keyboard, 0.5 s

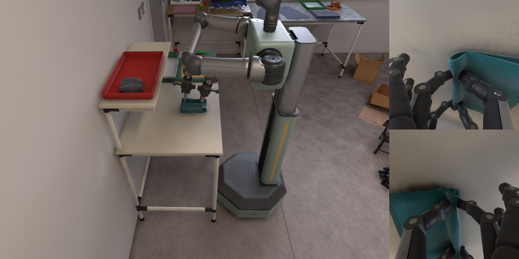R -90 1001 1427, -16 98 10, 4 -9 99, 3, tips 0 -12 143, 23 78 145, 0 9 146, -23 77 145. L 22 1004 1423, -25 91 34, -13 31 -94, 3, tips 0 16 142, 23 -78 145, 0 -5 147, -23 -78 145. Base. Camera 1039, -2 67 74, 100 2 0

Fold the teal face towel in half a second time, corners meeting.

R> r1 w3 x3 thumb 0 -24 9 index 0 14 -7 middle 0 33 17 ring 0 14 -8 L> r1 w2 x3 thumb 0 22 9 index 0 -14 -8 middle 0 -37 21 ring 0 -15 -9
